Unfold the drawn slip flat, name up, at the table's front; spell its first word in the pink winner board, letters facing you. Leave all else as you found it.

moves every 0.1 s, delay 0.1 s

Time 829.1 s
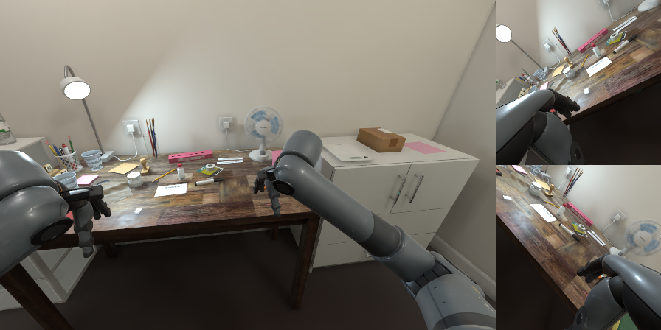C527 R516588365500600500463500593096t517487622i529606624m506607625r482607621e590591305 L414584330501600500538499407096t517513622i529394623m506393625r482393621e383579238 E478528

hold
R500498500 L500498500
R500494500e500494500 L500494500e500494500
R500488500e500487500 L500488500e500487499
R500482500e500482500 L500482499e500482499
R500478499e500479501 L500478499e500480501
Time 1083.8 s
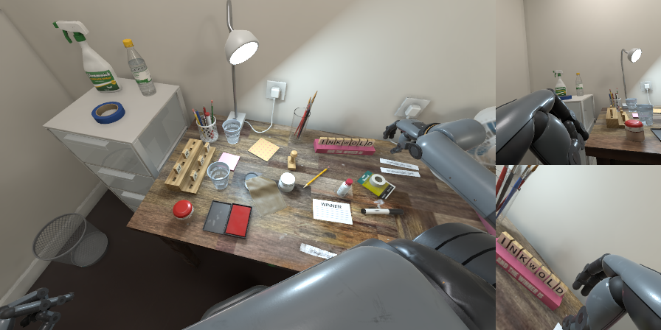C552 R626620367509597523499477597042t517518624i526576625m506576625r487540567e619573239 L405624256542565564534554423000t524456581i523453624m506456575r487460567e437573143 E478552

R499483451503495505500e480512451
R499485454503495504500e475518456
R499487458503495503500e474518464
R499489466502496503500e476517474
R499492475501497503500e480516485
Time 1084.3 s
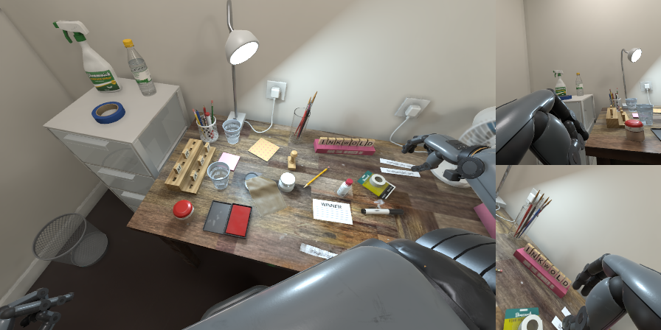C552 R626611342500595530492470595042t517518624i526576625m506576625r487540567e607581218 L405624256542565564534554423000t524456581i523453624m506456575r487460567e437573143 E478552

R500497485501498502500e487512493
R500500494e494506498
hold
hold
hold
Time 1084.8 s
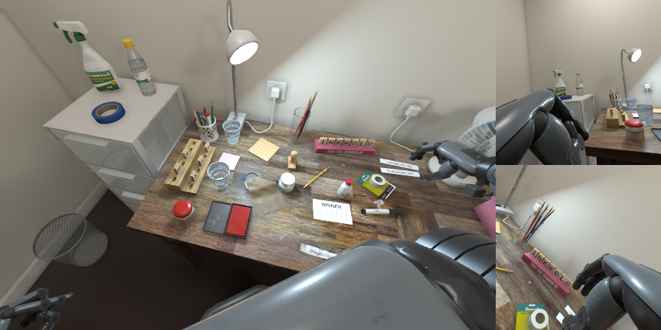C552 R625610337497595531490469595042t517518624i526576625m506576625r487540567e603585215 L405624256542565564534554423000t524456581i523453624m506456575r487460567e437573143 E478552

hold
hold
hold
hold
hold
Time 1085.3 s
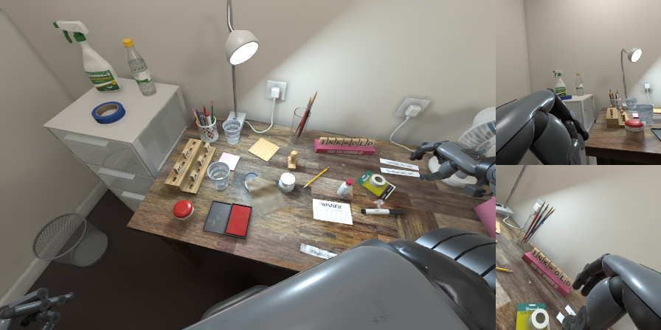C552 R625610337497595531490469595042t517518624i526576625m506576625r487540567e603585215 L405624256542565564534554423000t524456581i523453624m506456575r487460567e437573143 E478552

hold
hold
hold
hold
hold
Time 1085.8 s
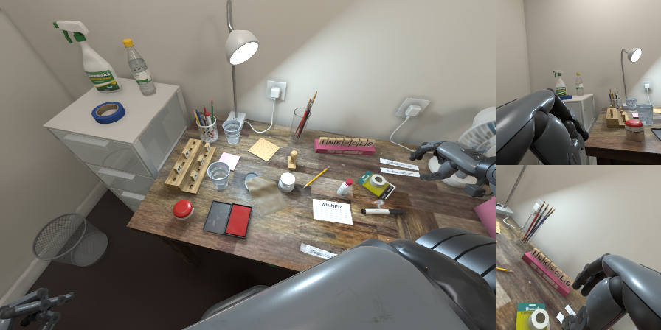C552 R625610337497595531490469595042t517518624i526576625m506576625r487540567e603585215 L405624256542565564534554423000t524456581i523453624m506456575r487460567e437573143 E478552

done
